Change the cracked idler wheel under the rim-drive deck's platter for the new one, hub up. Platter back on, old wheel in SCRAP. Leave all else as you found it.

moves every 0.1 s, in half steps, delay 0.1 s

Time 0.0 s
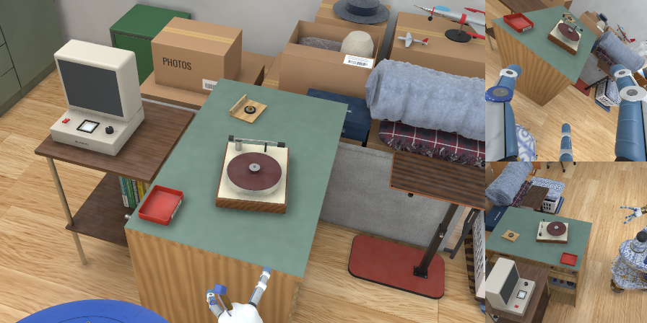C543 R511740392514550585599496486142t500418647i571541647m429541647e540752280

hold
R500498500
R500490500e500490500
R500482500e500480500
R500472500e500472500
R500464500e500464500
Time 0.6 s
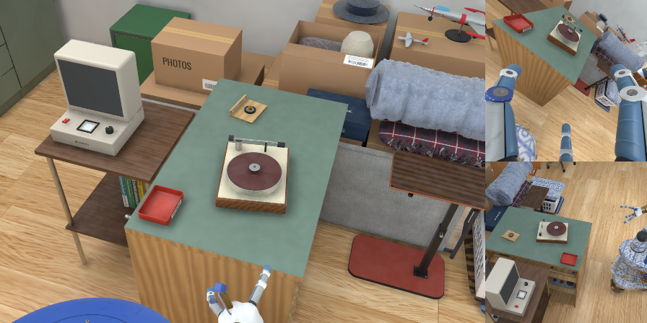C543 R511738392514550585599496486142t500418647i571541647m429541647e540750280

R500456500e498456501
R500448500e498452501
R500446500e497452502
R500452500e498454501
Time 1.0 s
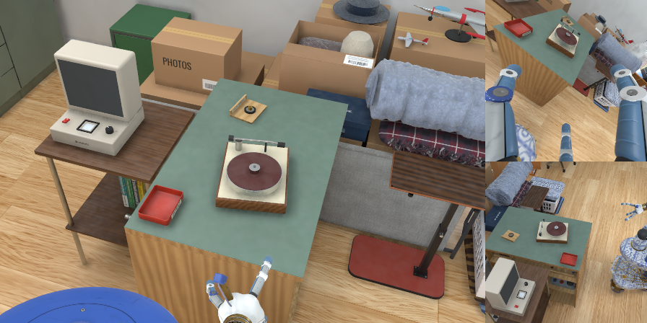C543 R511729392514550585599496486142t500418647i571541647m429541647e539742280

R500454500e500456500
R500454500e500456500
R500454500e500456500
R500458500e500458500
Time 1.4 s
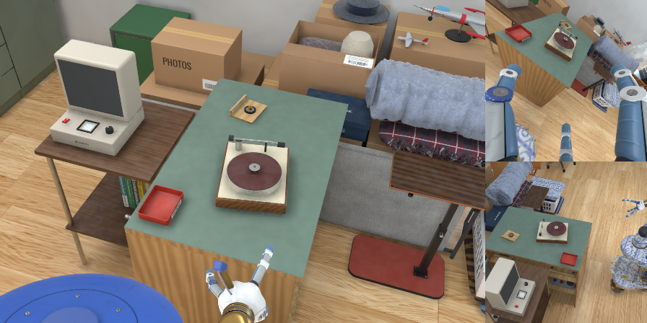C543 R511719392514550585599496486142t500418647i571541647m429541647e539732280

R500462500e500460500
R500462500e500460500
R500456500e500458500
R501456502e500458500
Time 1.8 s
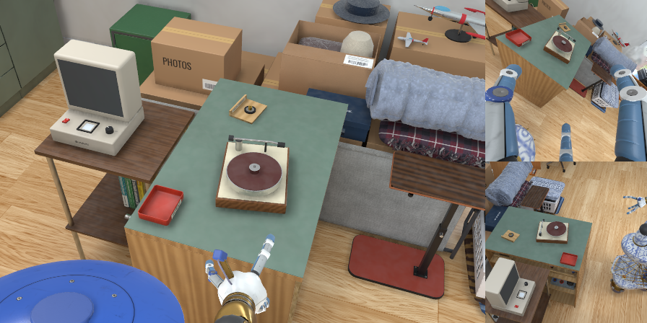C543 R511711392514550585599496486142t500418647i571541647m429541647e539724280

R501460502e500458500
R500458500e500458500
R500458500e500458500
R500460500e500458500
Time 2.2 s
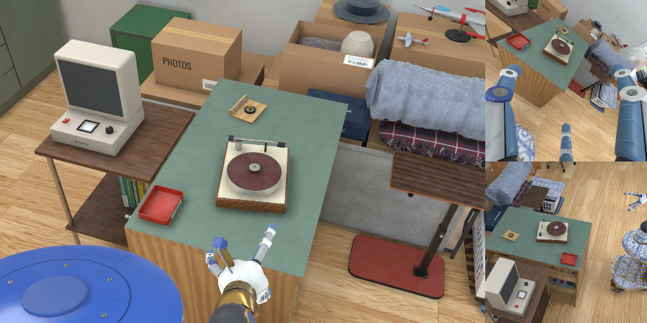C543 R511702392514550585599496486142t500418647i571541647m429541647e539715280

R500458500e500458500
R500456500e500458500
R500456500e500458500
R500458500e500458500
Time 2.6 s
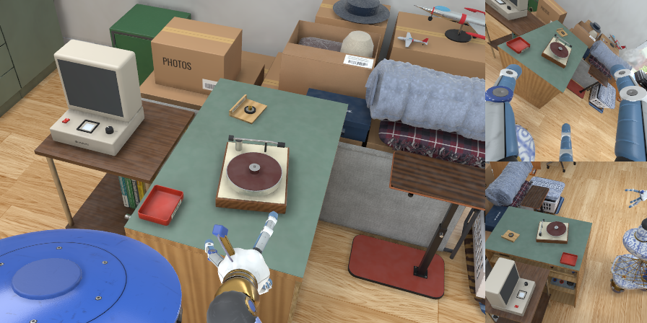C543 R511693392514550585599496486142t500418647i571541647m429541647e539706280

R500460500e500460500
R500460500e500460500
R500460500e500460500
R500460500e500460500
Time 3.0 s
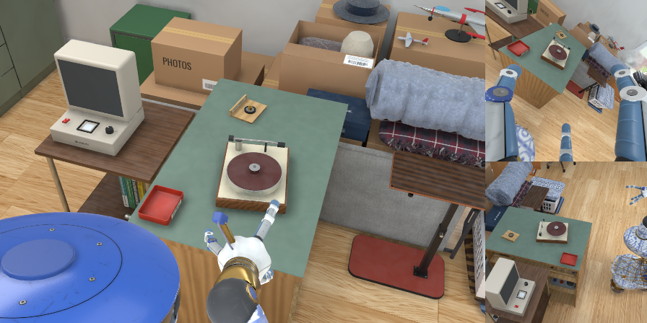C543 R511685392514550585599496486142t500418647i571541647m429541647e539697280

R500462500e500460500
R500464500e501460497
R500468500e502462496
R500476500e503472498
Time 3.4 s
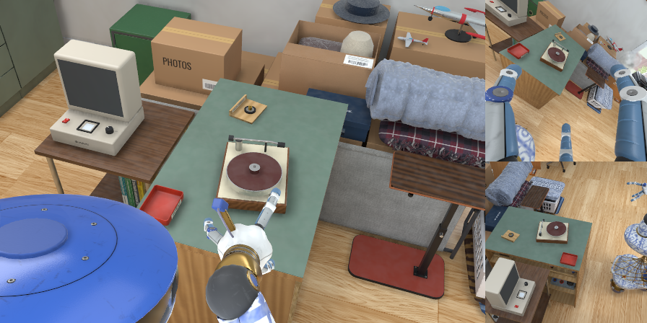C543 R511677392514550585599496486142t500418647i571541647m429541647e539689280

R500486500e502484499
hold
hold
hold
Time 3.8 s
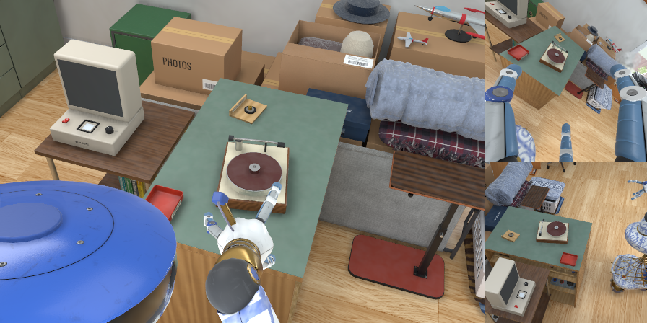C543 R511674392514550585599496486142t500418647i571541647m429541647e540685280

hold
R499500503
R493508512496498498500
R482520527492496496500e477476508
R470538549486494493500e457460515
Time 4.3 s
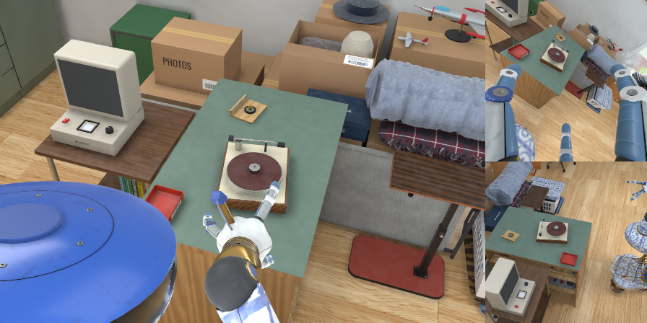C543 R510675393514551585599494487142t500418647i571541647m429541647e539684280

R463558566478492493500e440444526
R462578583473490496500e430432543
R470600595472490497500e423426557
R482620599469492501500e419426576
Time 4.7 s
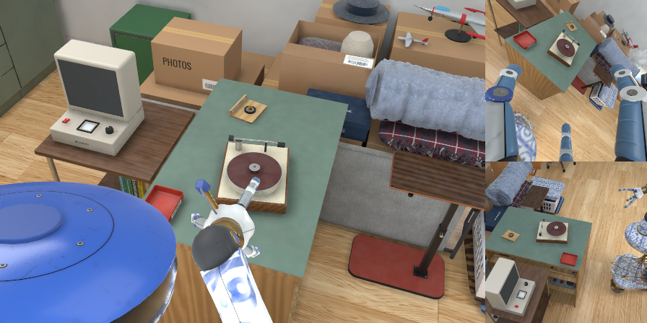C543 R503689408512564576599489494142t500418647i571541647m429541647e528673286

R501634598471498507500e420432593
R521644592473504511500e429440606
R541646579476508511500e440450615
R556644561479512512500e454462618
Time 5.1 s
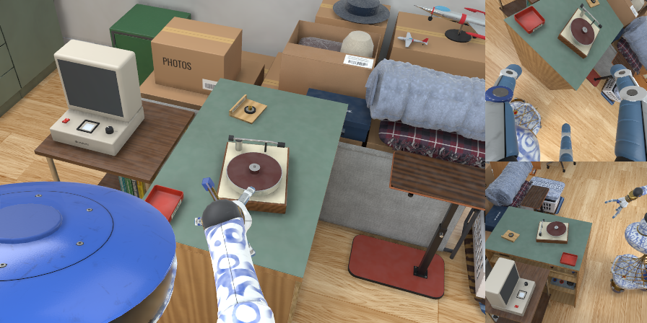C543 R505718427508579560600493495142t500418647i571541647m429541647e511659305

R567634546485516510500e468476613
R569622531490518509500e480486603
R566602516492518506500
R554578505495514503500
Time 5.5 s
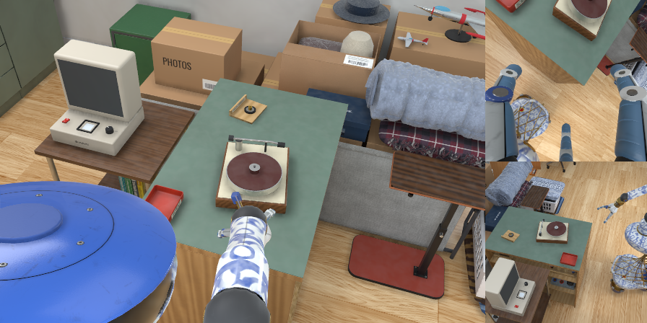C543 R518745435508586550599500484142t500418647i571541647m429541647e504653329

R537550501497510502500
R521524498
hold
R502500499
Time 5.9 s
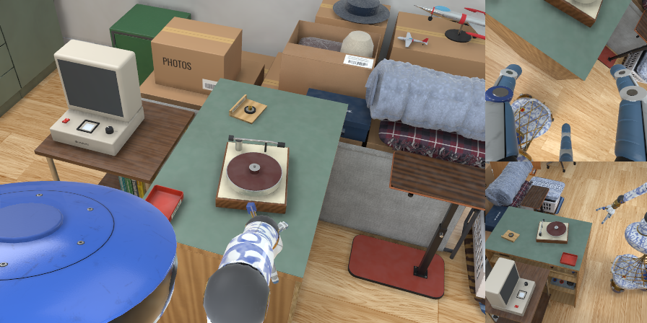C543 R525754435510588547598501478142t500418647i571541647m429541647e505653339

hold
hold
B501499501
B502496504
B505492508
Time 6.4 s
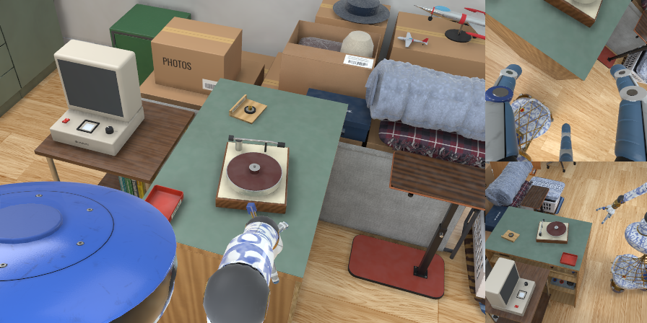C543 R525754435510587547598500479142t500418647i571541647m429541647e505653340

B508487512
B510483517
B513479521
B516474525
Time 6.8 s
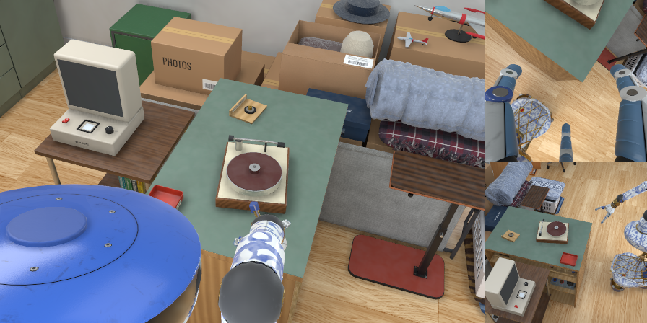C543 R527754436508588548598500483142t500418647i571541647m429541647e510653340

B519470529
B521466533
B524463537
B526459541
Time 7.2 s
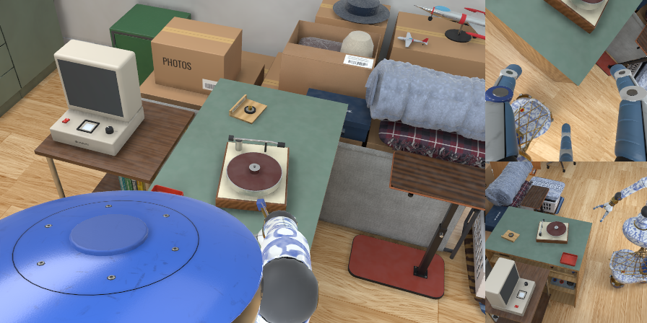C543 R532754440504587548600500491142t500418647i571541647m429541647e522653342

B529456544
B531452547
B533449550
B534447553
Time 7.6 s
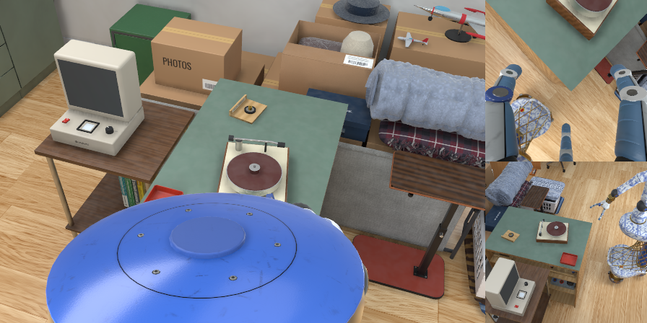C543 R539754446498588548600500504142t500418647i571541647m429541647e541653348

B536445556
B538442558
B540440559
B541439561
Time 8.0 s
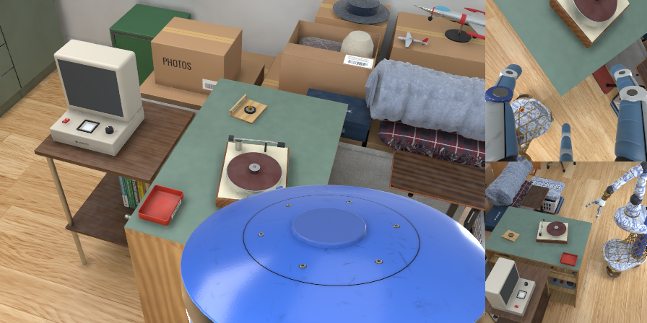C543 R546754455490587547598500520142t500418647i571541647m429541647e564653358

B542438563
B543436564
B543435565
B543435565
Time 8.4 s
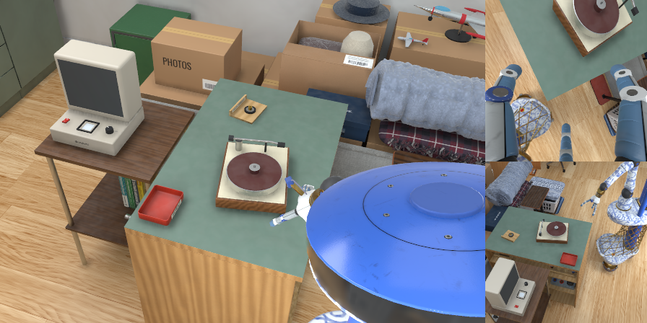C543 R552754466481587545593500538142t500418647i571541647m429541647e587653374

B544435565
B544435565
B544435565
B543436564
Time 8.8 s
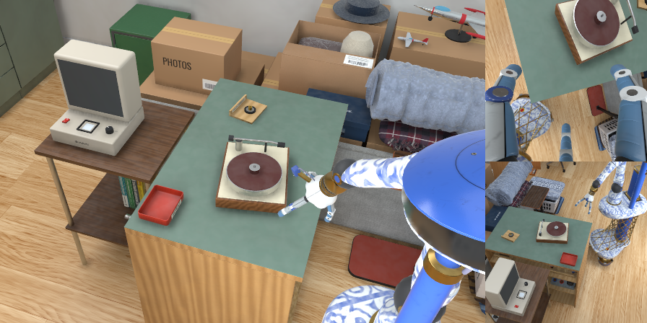C543 R556754479473588540584500555142t500418647i571541647m429541647e608653394

B542437564
B541439562
B540440560
B539441558
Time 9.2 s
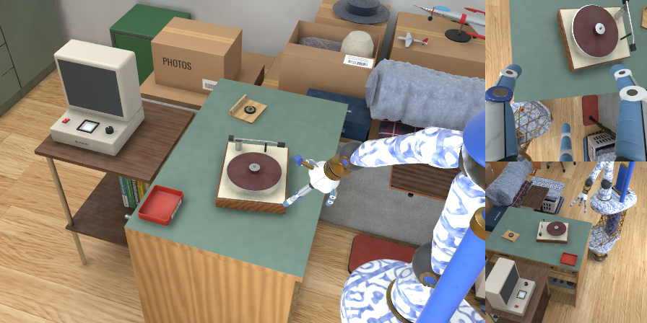C543 R558754491466587535572500569142t500418647i571541647m429541647e624653418

B537443557
B536446554
B534449551
B532451549
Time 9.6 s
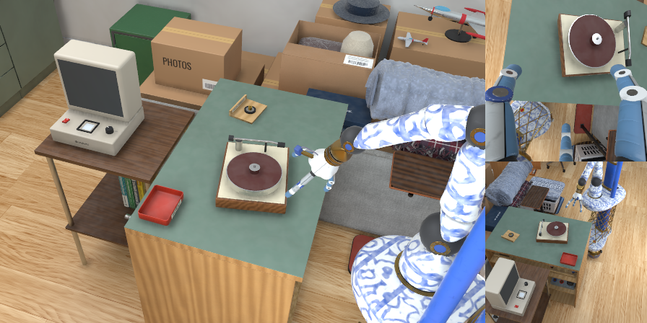C543 R557754502461587529560500580142t500418647i571541647m429541647e635653441

B529454546
B527458542
B525461538
B523465535
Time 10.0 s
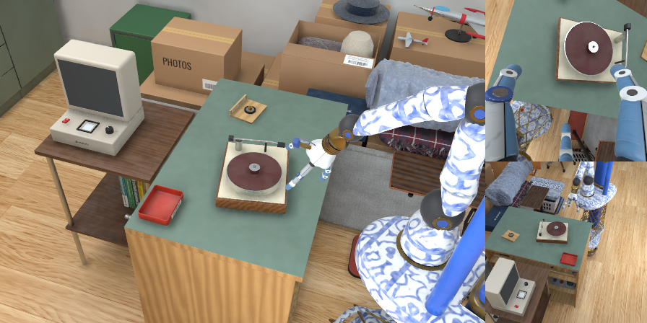C543 R556754511458587524550500587142t500418647i571541647m429541647e640653461

B520468531
B517472527
B514476523
B512481519
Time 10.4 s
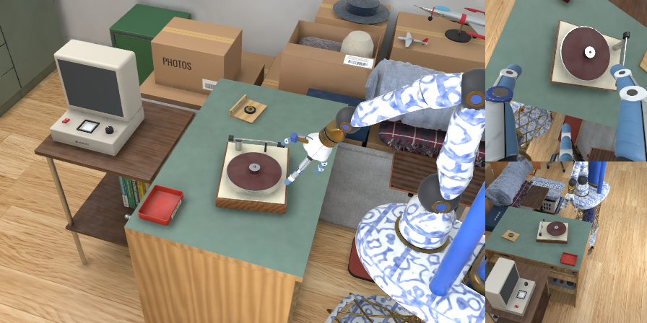C543 R554754517456588520542500591142t500418647i571541647m429541647e643653475

B509486514
B506490510
B503494506
hold
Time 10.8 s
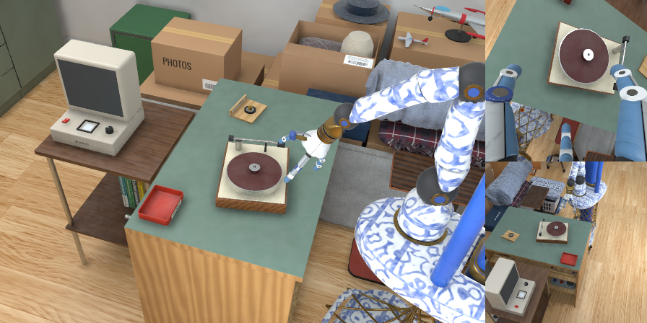C543 R553754519455588518538500592142t500418647i571541647m429541647e643653482

hold
hold
hold
B500500500
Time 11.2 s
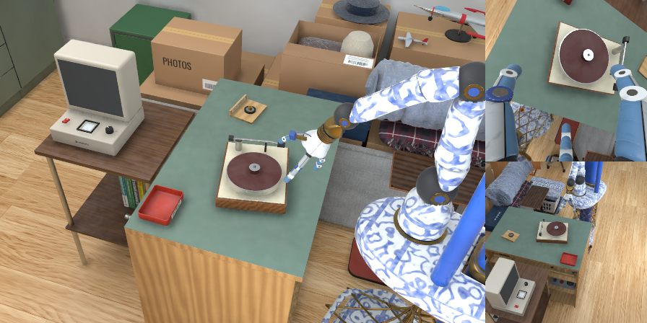C543 R553754519455588518538500592142t500418647i571541647m429541647e644653483

B503495505
B510485515
B518474527
B526464538
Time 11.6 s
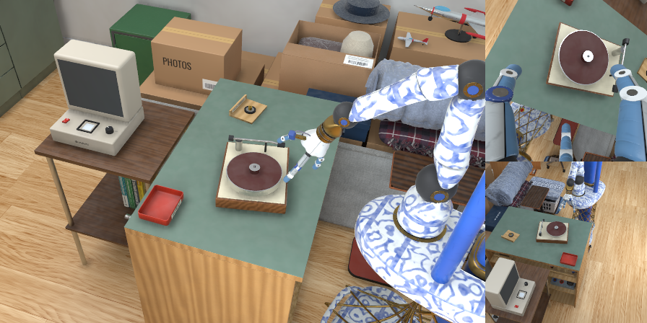C543 R552754520455587517535500594142t500418647i571541647m429541647e644653486

B532457547
B536451552
B537449555
B538448555
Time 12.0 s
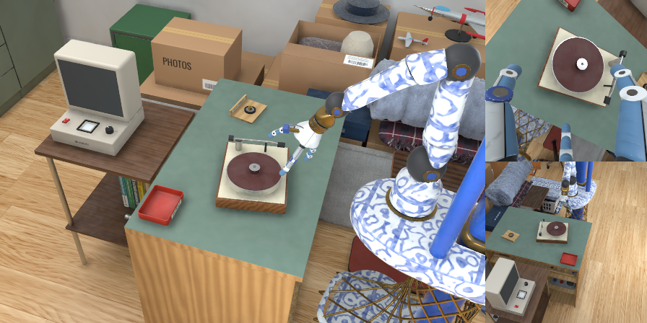C543 R546754529453587511522500597142t500418647i571541647m429541647e642653505

B536451552
B531457546
B525465537
B518475526
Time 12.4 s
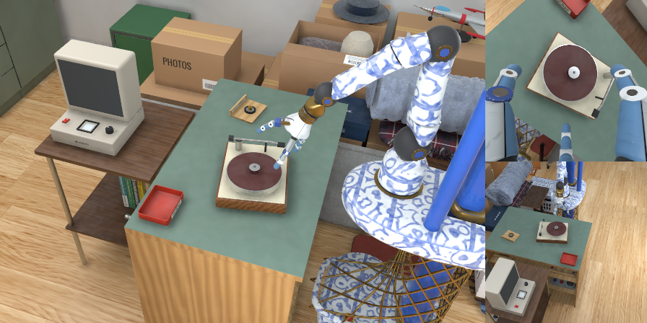C543 R540754536452588504508501600142t500418647i571541647m429541647e638653526

B509486514
hold
hold
hold
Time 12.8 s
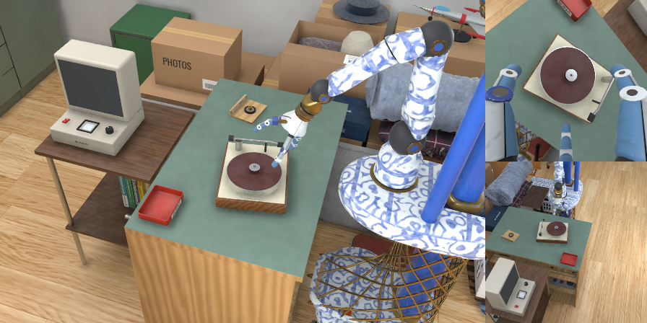C543 R538754537452587502505500600142t500418647i571541647m429541647e635653534

hold
hold
hold
hold
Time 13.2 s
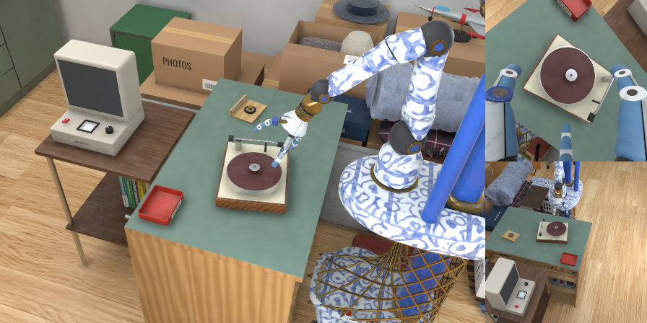C543 R538754537452587502505500600142t500418647i571541647m429541647e635653534

R498500501
R492508503500500493500t500506500i495497500m505497500
R486516505498500487500t500512500i490494500m510494500
R478526507499502481500t500511500i490494500m510494500
R475530510500502478500t500509499i491495499m509495499
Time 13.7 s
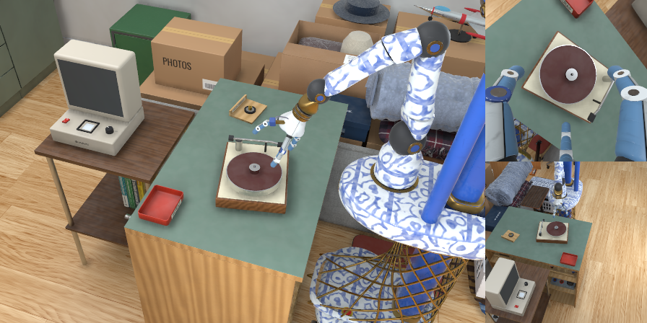C543 R537756538456590502505501600134t500425647i565538647m435538647e631653533

R473532511499502477500t500506500i491495500m509495500
R472532509499502477500t500505500i490495500m510494500
R473534511499502477500t500506500i490494500m510494500
R472534509499502477500t500507500i490494500m510494500
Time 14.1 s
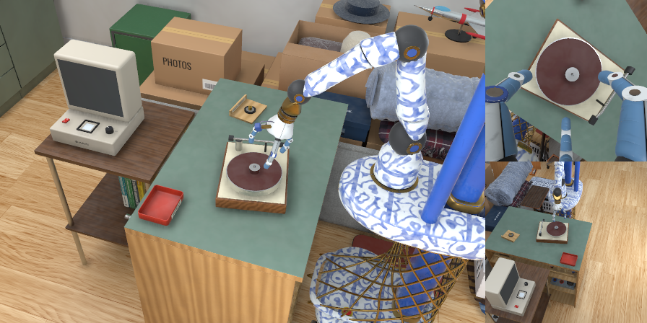C543 R532763540471596501506500600109t500435647i553531647m447531647e617656531

R473534511499500477500t500508500i490494500m510494500
R473532511499500477500t500508500i490494500m510494500
R477532508499502477500t500508500i490494500m510494500
R478534507500502478500t500508500i490494500m511494500
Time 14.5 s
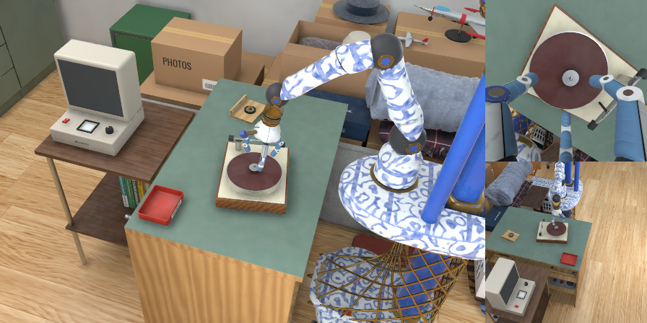C543 R527770542488599500507501600084t500444647i541524647m459523647e601662530

R484532506500502486500t500508500i495497500m505498500
R491530504500500493500t500511500i495497500m505497500
R495530503t500512500
R497532502500500500500t500503500i495497499m505497499
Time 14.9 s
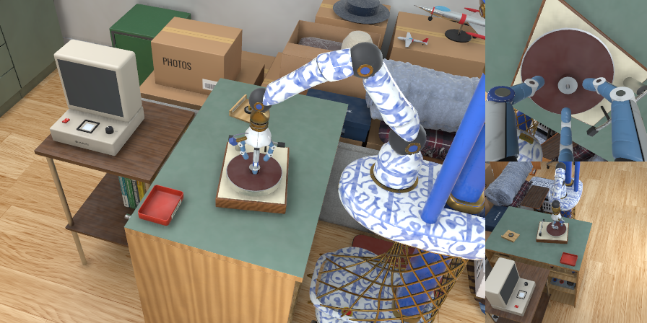C543 R524777543500600500508500600064t500455647i533519647m468519647e591668530

R498532501t500513496i481489493m519489493
R500528500t500504500i499500500m501500500
R500516500t500510498i493496498m507496498
Rt500498502i510506503m490506503
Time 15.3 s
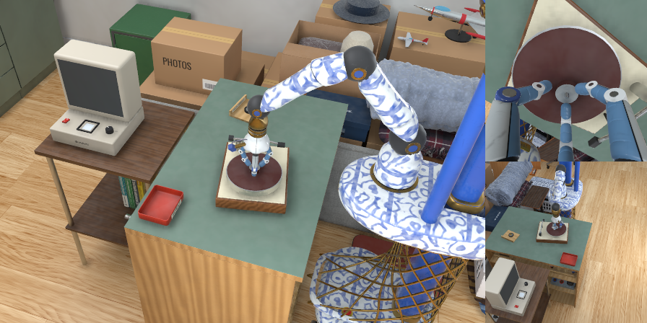C543 R523783543500600500508500600038t500468645i521512644m479512644e587671530

Ri507504502m493504502
hold
Rt500502500i498499500m502499500
R501502502t500505500i495497500m504497500
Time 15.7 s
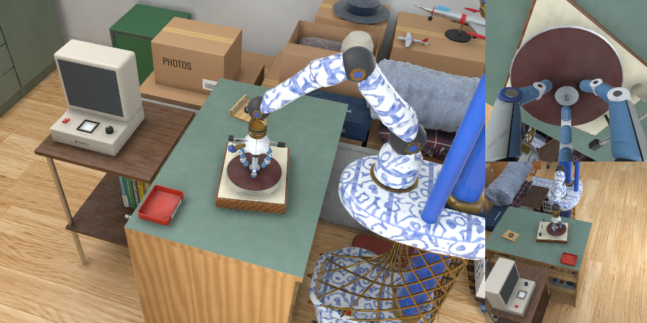C543 R523784543500600500508500600051t500466647i529517647m471517647e587671530

Rt500505500m505497500
R499502503t500505500i496497500m504498500
Rt500505500i496497500m505498500
Rt500505500i496497500m505498500
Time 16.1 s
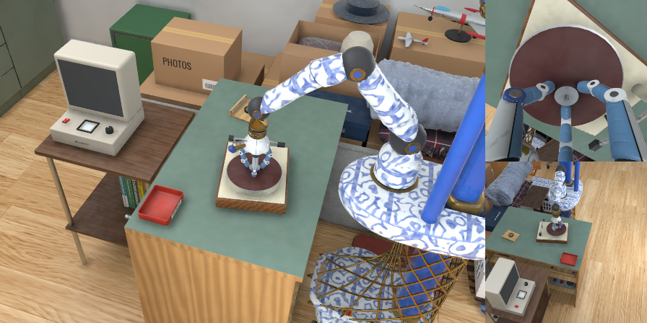C543 R523784544500600500508500600040t500472647i524514647m475514647e587671531

Rt500505500i495498500m504497500
Rt500500499i495498500m500499500
Rt500507497i492496496m508495496
Rt500520490i477487486m524486486
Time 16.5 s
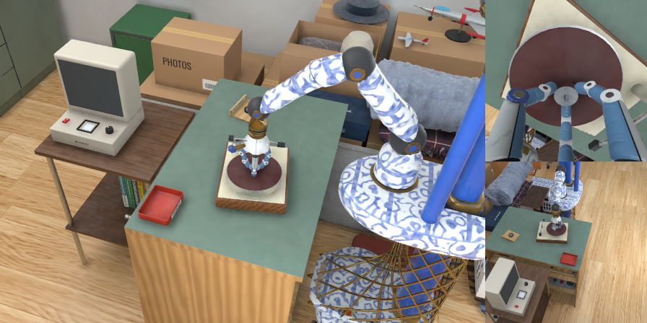C543 R523784544500600500508500600034t500474647i521512647m478513647e587671531

Rt500526487i471483480m530483480
Rt500525488i472484482m529484482
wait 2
R500494500
R500480500
R500460500t500525488i470483480m530482480
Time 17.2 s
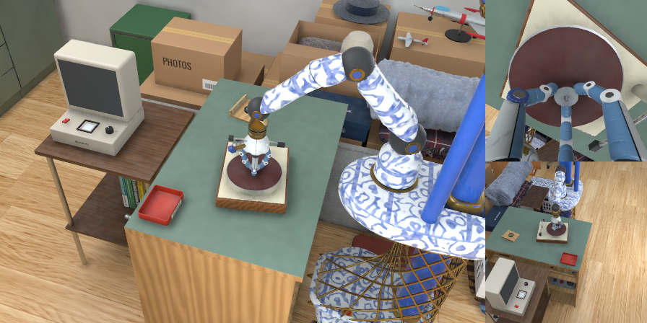C543 R523785544500600500508500600030t500477646i519511646m480512646e587671531

R503442501t500528485i467481476m533480476
R501432502t500530483i464479472m536479472
R502428503t500532481i463478470m538478470
R505432511
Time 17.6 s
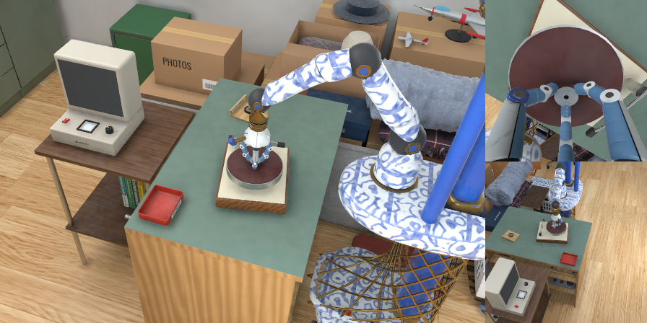C543 R523775544500600500508500600029t500477646i519511646m480511646e591668530

R517454544m537479470
R529476579
R538492602
R540494606
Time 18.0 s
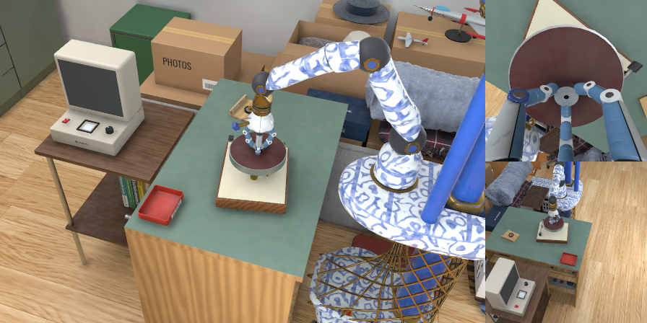C543 R526765552500600500508500600029t500477646i520511646m481511646e597664533

R540496606
R540498606
R540498606
R540496606
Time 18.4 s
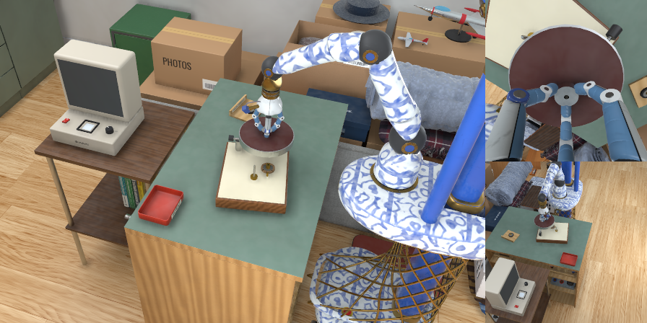C543 R535765574500600499508501600029t500477646i520511646m481511646e599664541

R542494605
R542496605
R540496606
R538502602
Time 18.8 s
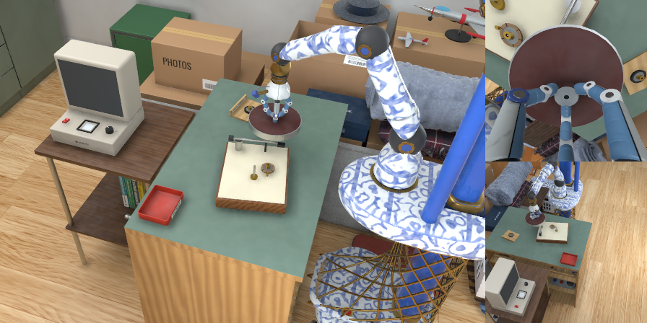C543 R543765596500600499508501600029t500477646i520511646m481511646e599665550

R535524595502500499500
R530550581
R519578553
R508596523
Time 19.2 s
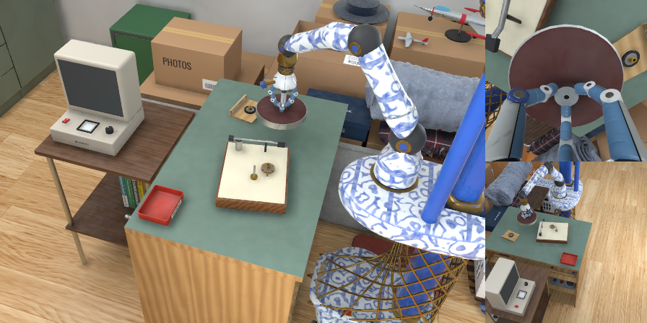C543 R550769614500600499508501600029t500477646i519511646m481511646e596670560

R502600503i463477469m538480471
R499592498
R499568498
R501544497
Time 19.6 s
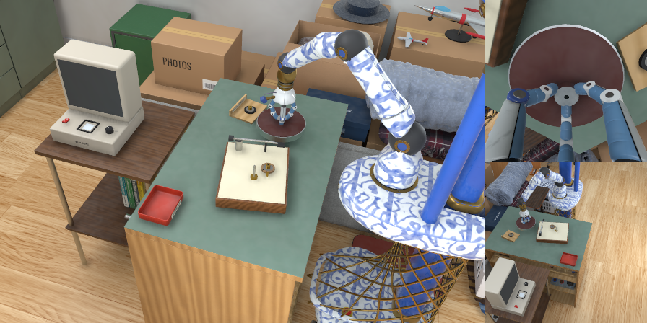C543 R552792619501600499508501600029t500477646i520511646m481512646e590678567

R501526497
R501516497
R500506500
hold
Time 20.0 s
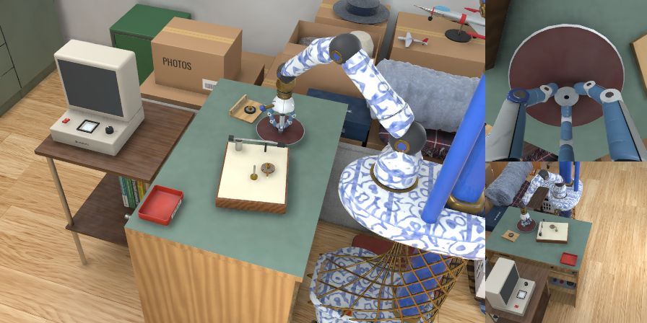C543 R552799619500600500508500600029t500477646i520511646m481512646e587682569

hold
R500496500
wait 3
R500500500t500520490i475485484m525486485
Rt500504499i495497499m505497499
Rt500499500i501500500m499500500
Rt500499500i501500500m499501500
Rt500499499i501501499m499501499
